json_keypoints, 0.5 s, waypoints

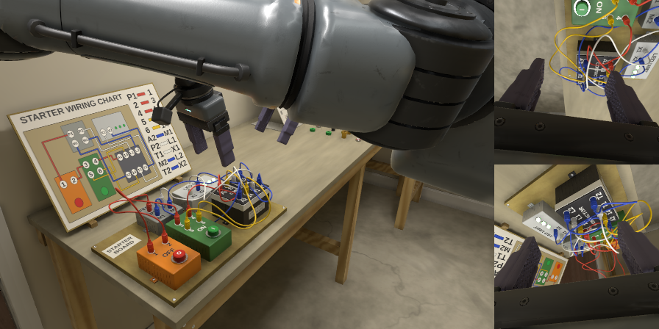R 498 -101 1030, 11 49 -87, -98 21 0, 94. L 427 147 1072, 0 -26 -97, 100 1 0, 75. Base. Camera -86 543 1353, 65 -62 -43, -69 -72 0
{"right": {"points": [485.1, -160.0, 1134.1, 553.5, -113.7, 1030.1, 442.2, -89.2, 1030.2]}, "left": {"points": [426.9, 178.8, 1187.5, 474.4, 147.9, 1071.6, 379.7, 146.9, 1071.7]}, "base": [0.0, 0.0, 0.000]}

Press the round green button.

{"done": true}
